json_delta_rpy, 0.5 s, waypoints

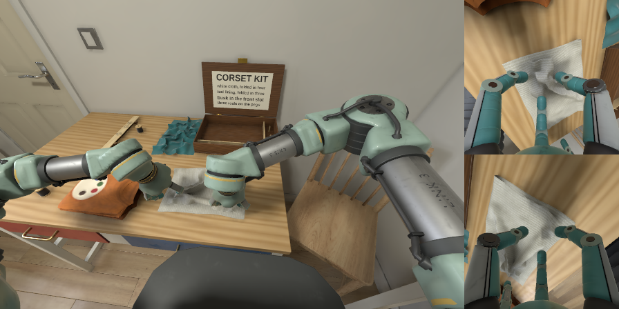R 421 50 74, 37 0 -93, -93 0 -37, 50, tips 0 -33 146, 28 17 146, -28 17 147. L 434 261 73, 37 -1 -93, 88 31 35, 51, tips 0 34 147, 29 -17 147, -29 -16 147. Base. Camera 108 12 553, 73 8 -68, 11 -99 0

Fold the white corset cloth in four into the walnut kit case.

{"right": {"position": {"x": -2.2, "y": 49.5, "z": 23.5}, "rotation": {"roll": -0.1, "pitch": 9.2, "yaw": 0.0}, "thumb": {"thumb_x": 0.0, "thumb_y": -0.9, "thumb_z": 0.1}, "index": {"index_x": 0.4, "index_y": 0.0, "index_z": 0.0}, "middle": {"middle_x": -0.3, "middle_y": 0.3, "middle_z": -0.3}}, "left": {"position": {"x": 64.3, "y": -40.3, "z": 24.3}, "rotation": {"roll": 4.0, "pitch": 9.4, "yaw": -32.3}, "thumb": {"thumb_x": 0.0, "thumb_y": 0.1, "thumb_z": -0.1}, "index": {"index_x": -0.5, "index_y": 0.1, "index_z": -0.1}, "middle": {"middle_x": -0.1, "middle_y": 0.1, "middle_z": -0.1}}, "base": {"forward": -0.1, "left": 0.0, "turn_left": 0.0}}
